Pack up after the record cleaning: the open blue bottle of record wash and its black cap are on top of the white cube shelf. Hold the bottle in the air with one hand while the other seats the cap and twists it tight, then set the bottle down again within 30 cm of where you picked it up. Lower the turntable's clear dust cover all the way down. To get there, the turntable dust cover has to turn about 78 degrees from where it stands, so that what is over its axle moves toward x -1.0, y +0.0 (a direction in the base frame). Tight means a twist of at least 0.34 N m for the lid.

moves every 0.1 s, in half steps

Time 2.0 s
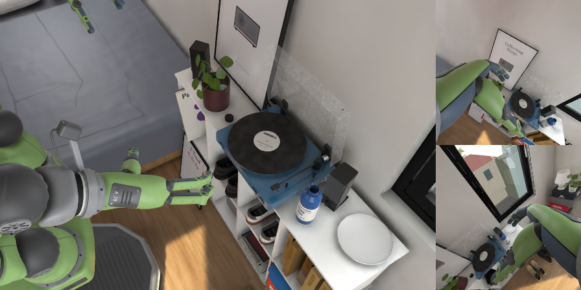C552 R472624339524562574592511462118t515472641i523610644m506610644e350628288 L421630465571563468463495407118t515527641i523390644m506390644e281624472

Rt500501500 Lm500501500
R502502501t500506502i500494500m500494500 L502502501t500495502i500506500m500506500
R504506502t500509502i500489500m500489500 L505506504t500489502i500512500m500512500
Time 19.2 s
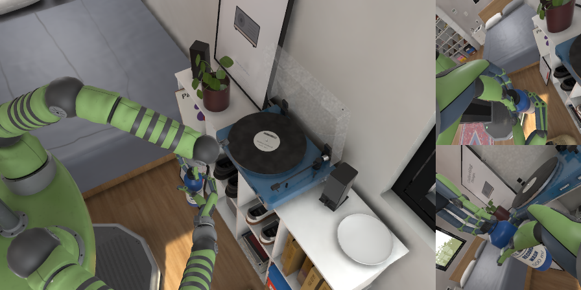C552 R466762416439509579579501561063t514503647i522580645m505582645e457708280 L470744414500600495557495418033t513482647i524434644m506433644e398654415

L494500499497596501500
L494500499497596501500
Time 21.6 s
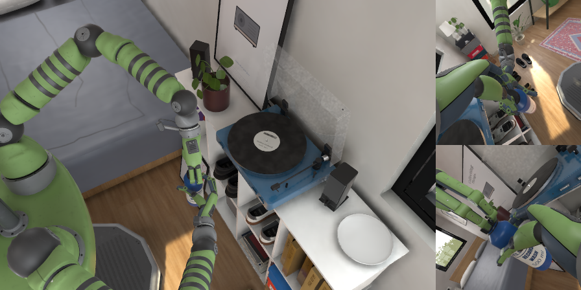C552 R466762416439508579579500561064t514502646i522580645m505582645e457709279 L470745416496600509478491597034t515482647i524433644m506434644e393668492

L496502500495598502500
L496502498497596503500e558582460
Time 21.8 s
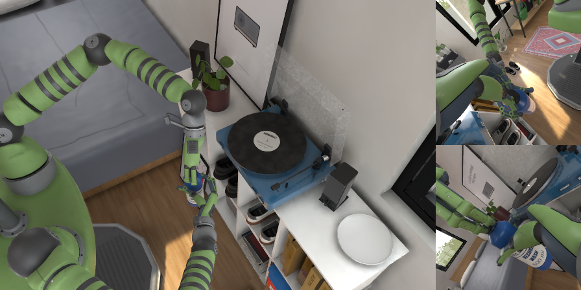C552 R466762416439509579579500561064t514502646i522580645m505582645e457709280 L470745416498600508508492599034t515482647i524433644m506434644e398676491

L496502498497596503500
L496504498497596503500t503462497m500514495
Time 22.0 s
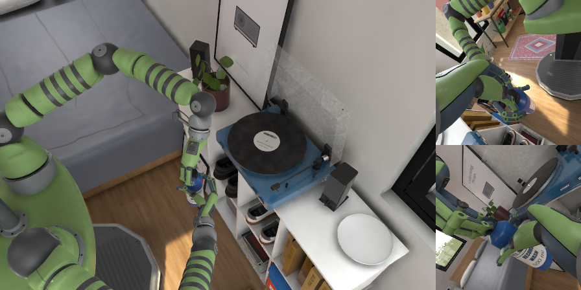C552 R466762416439509579579500561064t515502646i522580645m505582645e457709280 L470745416500600508537493593034t516482647i524433644m506434644e403682487

L496502500497594503500
L496502498497582503500
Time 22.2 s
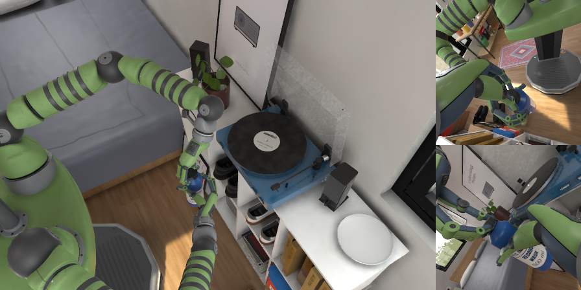C552 R466762416439509579579500561064t515502646i522580645m505581645e457709280 L470745416502600506561494579033t517482647i523433644m505435644e407686481

L496502500499564502500
L496502500499542502500
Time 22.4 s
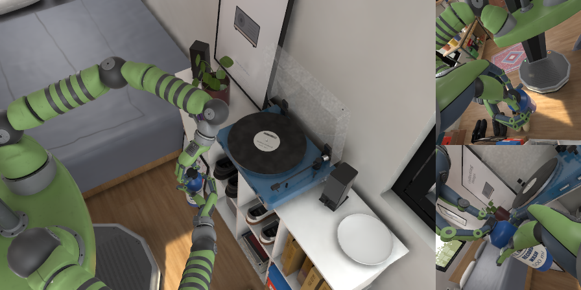C552 R466762416440509579580500561064t515502646i522580645m505581645e457709279 L470745415502600505574495567033t522483648i523433644m505436644e410688476

L493502501502524501500t496461497m501511496
Rm500489498 Lt493462496
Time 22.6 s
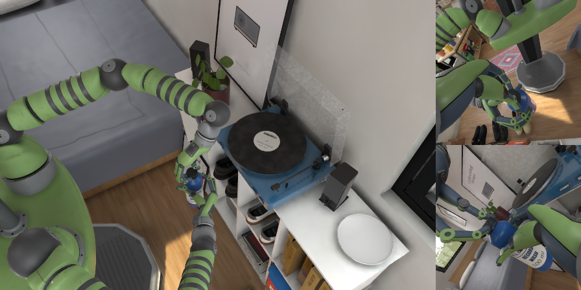C552 R465762416440509579580500560064t515502646i522580645m505581645e457710279 L470745415503600505578495563033t522482648i523433644m505436644e411688474

L495502502502506501500
Lt491462496
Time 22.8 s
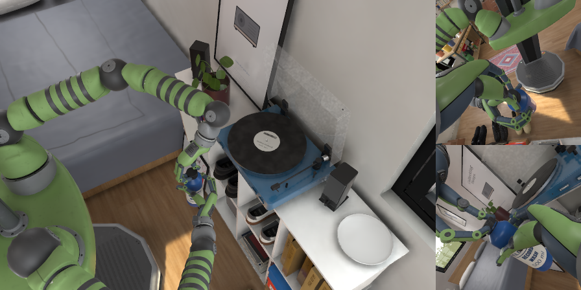C552 R465762416440509580580500560064t515502646i522580645m505582645e457710279 L470745415503600505578495562033t522483647i523433644m505436644e411688473

hold
hold
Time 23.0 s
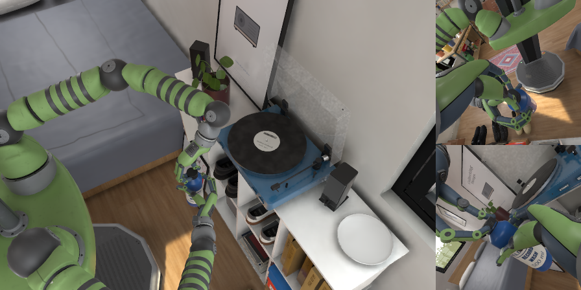C552 R466762416440509580580500560064t515502646i522580645m505582645e456710279 L470745415503600505578495563033t521483647i523433644m505436644e411688473

Lt495481500i499513496m501505498
Lt501500500i500501500m500501500
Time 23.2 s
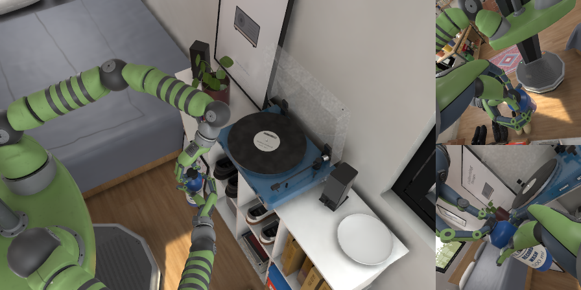C552 R466762416440509580580500560064t515502646i522580645m505582645e456710279 L470745415503600505578495563034t522483647i523432644m505436644e411688473

Lt500501500i500499500m500499500
Lt499501500i500499500m500498500
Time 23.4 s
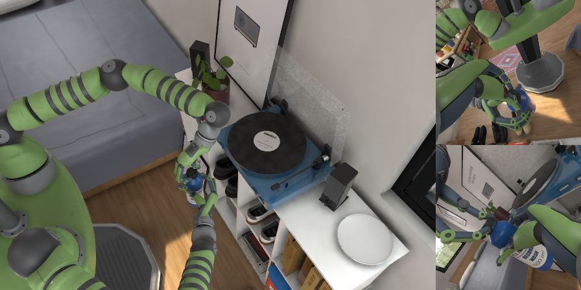C552 R466762416440509579580500560064t515502646i522580645m505581645e457710279 L470745415502600505578495562037t523486647i523431644m505436644e411688473

L495502502t498501500i500498500m500497500
Lt499502500i500497500m500497500
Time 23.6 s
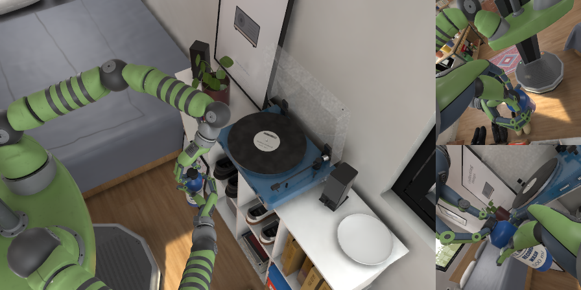C552 R466762416439509579579500561064t515502646i522580645m505581645e457709279 L470745415502600505579495561040t522487647i523430644m504434644e411688473

Rt502525503 Lt496508500i500493500m501490500
Lt493508499i500496499m501490499
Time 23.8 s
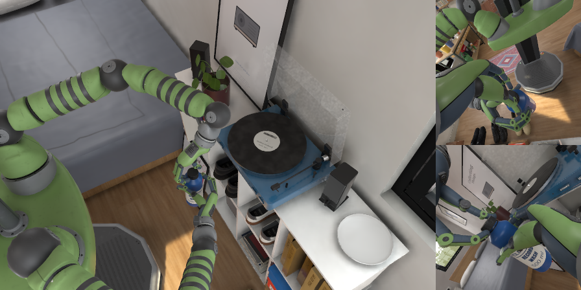C552 R466762416439509579579500561062t516504647i522580645m505582645e457709280 L470745416502600505579495561049t520491647i523426644m505428644e411688473

Lt492507499i500498500m501494500
Lt496501499m501499500
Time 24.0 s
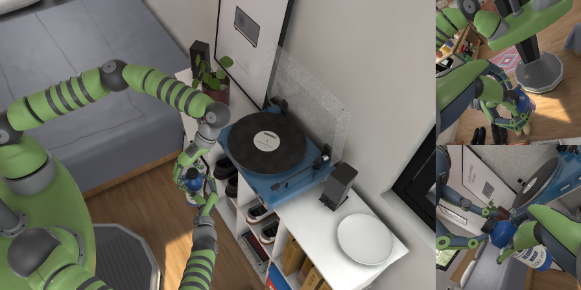C552 R466762416439509579579500561061t515505648i522580645m505582645e457709280 L470745416502600505579495561055t515495646i523425644m506424644e411688473

Rt502523501 L497496501t499505499i500494500m501495500
L497492501t501510498i500488500m500489500
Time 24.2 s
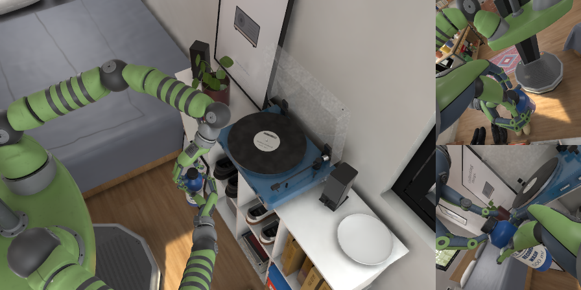C552 R466762416439509579579500561061t515505648i522580645m505582645e457708280 L470745416502600505579495561060t515496645i523422644m506422644e411688473

L497482501t501515497i500484500m500485500
L497466501t500515500i500483500m500483500
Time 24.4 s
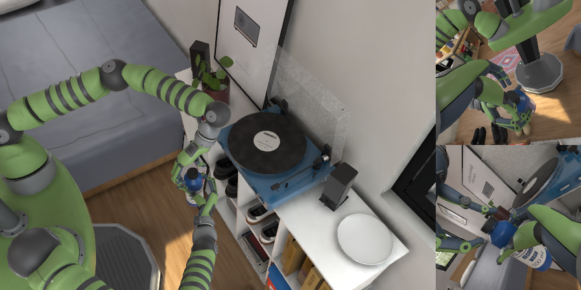C552 R466762416439509579579500561062t515504648i522580645m505582645e457708280 L470744416502600505579495561080t516506644i523411644m506411644e411688473

L500448504498496499500t500514499i500487500m500487500
L507434510496490498500t500506500m500492500
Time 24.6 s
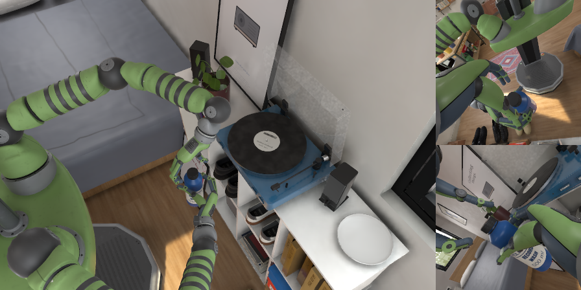C552 R466762416439509579579500561062t515504647i522580645m505582645e457708280 L470739416502600505578495562097t515514644i523402644m506402644e410686472

R500494496500502500500 L516426523493480497500t500507498e491480511
R505494489500506500500 L529422538490466493500
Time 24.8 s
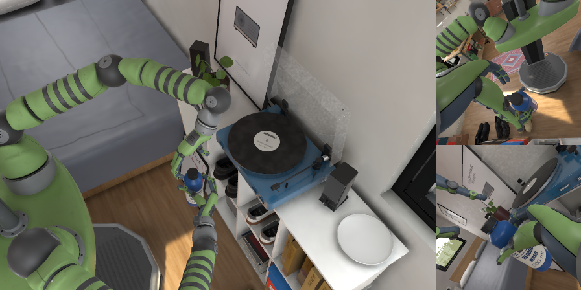C552 R466762415439509579579500561062t515504647i522580645m505582645e457708280 L472732418503600503574496567101t515517644i523401644m506401644e410683473

R516490474500514500500 L542420552484454491500
R529488456498522499500 L551420561481444489500
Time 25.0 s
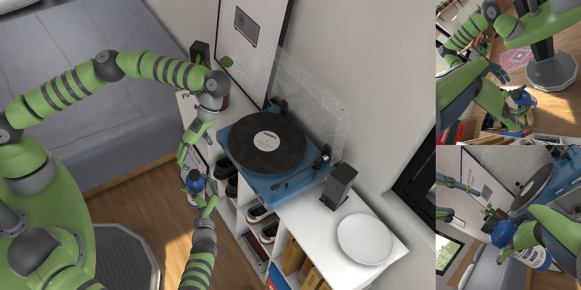C552 R468761413443509582582501557062t515504647i522580645m505582645e455709277 L477725422506600499562497578102t515518644i523401644m506401644e408681476

R541484435498530499500e440518429 L557420568477438487500t500500499
R552478420499538497500e418528414 L558420571477434487500
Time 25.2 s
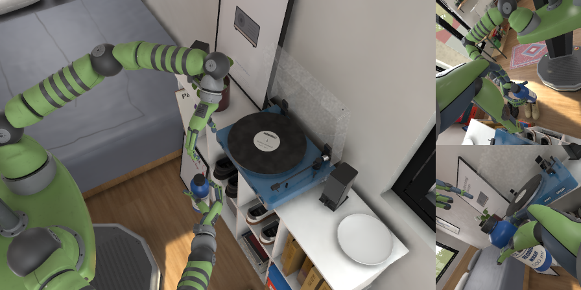C552 R473760407452509587587501549062t515504647i522580645m505582645e450710271 L483718428510599493546501589102t515518643i523401644m506401644e405679481

R559476410499542497500e404546412 L558420571477434487500
R563474406499546497500e392558413 L559420569477434487500
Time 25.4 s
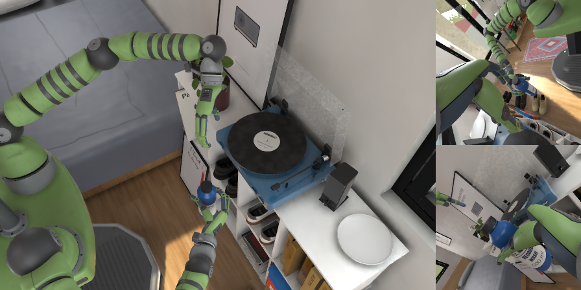C552 R479758399464510593593500536062t515504647i522580645m505582645e442713263 L488711434516598489526506596102t515518643i523401644m506401644e402677486

R562476408498544499500t501524501e396560428 L557424568478434486500
R558476412500542500500e411538444 L554426564480438486500
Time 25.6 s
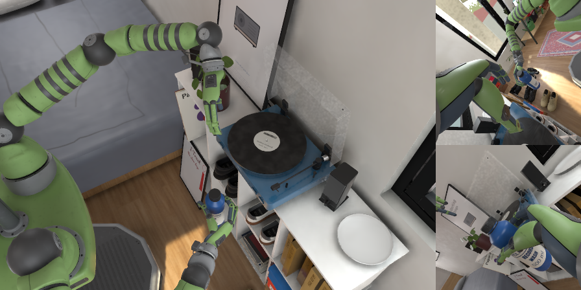C552 R486756391477511597597500523062t514504647i522580645m505582645e432719255 L494704440522597487506512599102t515518643i523401644m506401644e398675490

R554476415500542500500e442486464 L551428561480440486500
R557478414499544497500e468440479 L555428563479438488500
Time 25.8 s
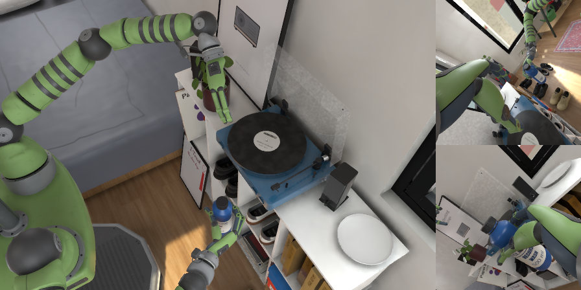C552 R492754383490510599599500510063t514504647i522580645m505582645e425719251 L500698445528595486488518598102t515518643i523401644m506401644e395673493

R564476413497546497500e483412488 L558426566477436487500
R571478416496546498500e493424497 L558432566478434486500
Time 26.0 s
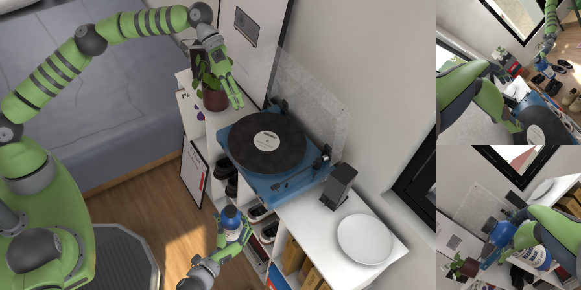C552 R499753376504511599600499496063t514504647i522580645m505582645e423712250 L506691451534593485469526592102t515518643i523401644m506401644e392670496

R580478427498544499500e505438504 L558442566478434486500
R596480454498538499500e534454522 L558460566478434486500
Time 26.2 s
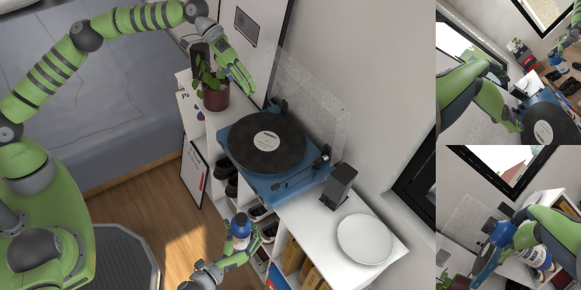C552 R507751369518512598598499482063t514504647i522580645m505582645e423706249 L511686457541590487452533581102t515518643i523401644m506401644e389668498

R617482485499532497500e570464545 L559476564478434486500
R638486526498522499500e601482568 L558492566478434486500
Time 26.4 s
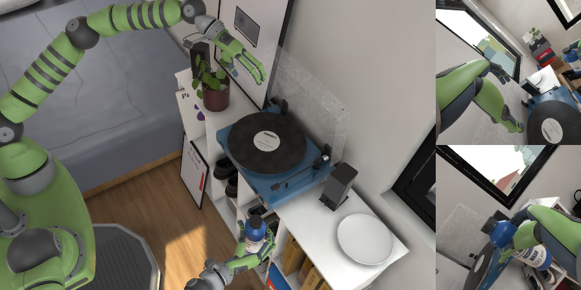C552 R519750368527512596596499473063t514504647i522580645m505582645e428703252 L517684464547588490438541567102t515518643i523401644m506401644e386666499

R650488558500514500500e617502587 L559498562478434486500
R656490583500508500500e621518600 L559502562480434486500
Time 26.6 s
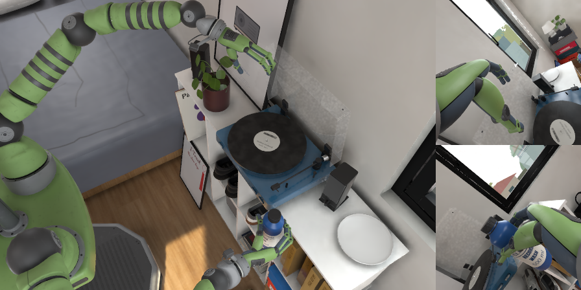C552 R533750373530512595595499470063t514504647i522580645m505582645e437702259 L523684470552585494428548550102t515518643i523401644m506401644e384663500

R646494589e613528605 L557502557480436486500
R622496580e591526595 L549498551483442488500e508450440
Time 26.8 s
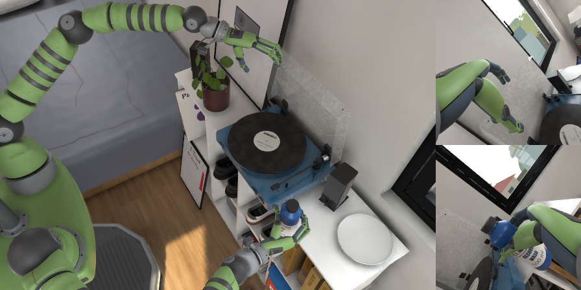C552 R546750381531512594595499469063t513504647i522580645m505582645e447705268 L529684475556583499421553532102t515518643i523401644m506401644e384658496

R595498566e571524581 L541500545484450491500e517460435
R578498556e556522570 L537500539486456492500
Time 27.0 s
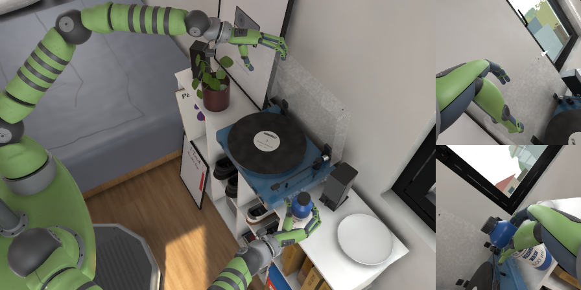C552 R554750386531512594595499469063t513504647i522580645m505582645e454708275 L533684480558582504419556517102t515518643i523401644m506401644e385654490

R561504544e544522558 L533500537488460492500
R544510533 L532500535490462493500
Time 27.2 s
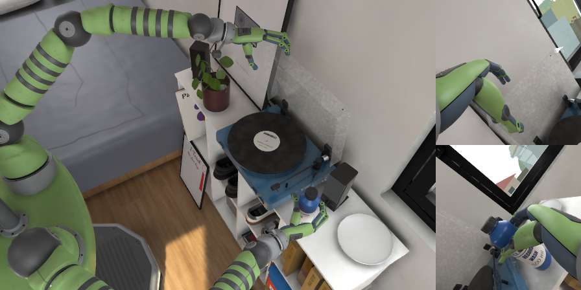C552 R560751390531512594595499469063t513504647i522580645m505582645e458710280 L537685483559581507419559504102t515518643i523401644m506401644e387651483

R533514524t504524502 L532498535490462493500
R522516519 L533502533490462493500
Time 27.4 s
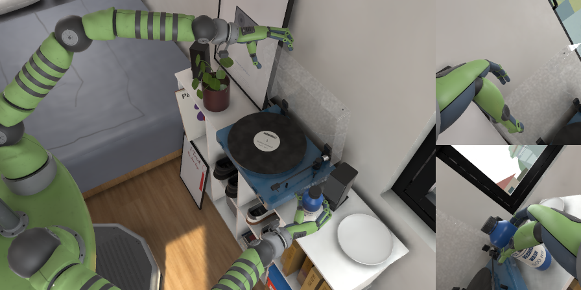C552 R563752392531512594595499469062t514504647i522580645m505582645e460713283 L540685487559580511420560493102t515518643i523401644m506401644e390650475

R512524512 L531508532490464493500
R504524506 L526524525494472493500
